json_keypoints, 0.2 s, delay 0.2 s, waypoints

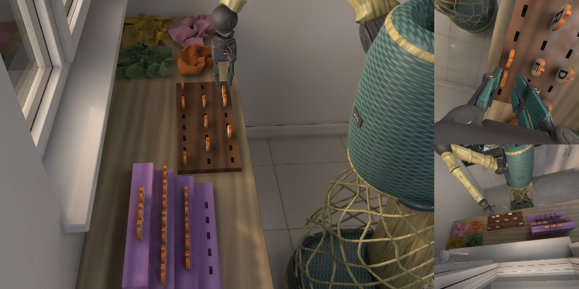R 518 -419 108, -1 1 -100, 100 -2 -1, 30. Camera 670 877 1026, -7 -72 -69, -100 9 1
{"arm": {"points": [518.1, -419.6, 228.0, 492.3, -418.4, 108.2, 542.8, -419.4, 107.9]}}

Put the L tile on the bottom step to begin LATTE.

{"arm": {"points": [514.7, -432.4, 214.0, 488.9, -432.2, 94.2, 539.3, -433.2, 93.9]}}
